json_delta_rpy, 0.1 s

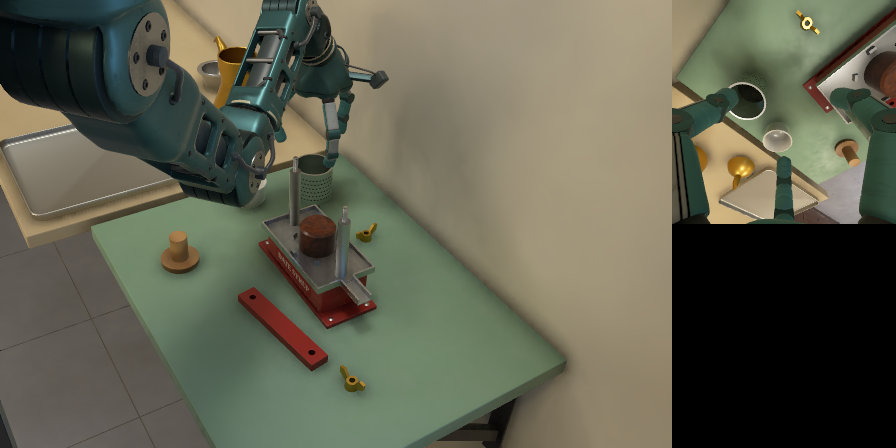R 468 374 159, -1 -1 -100, -92 -39 1, 102, tips 0 -59 153, 51 30 153, -51 30 153. Base. Camera 6 -535 792, 38 69 -62, 89 -45 5

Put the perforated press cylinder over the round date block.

{"arm": {"position": {"x": 6.3, "y": 14.6, "z": -10.9}, "rotation": {"roll": 0.1, "pitch": -0.1, "yaw": 1.7}}}
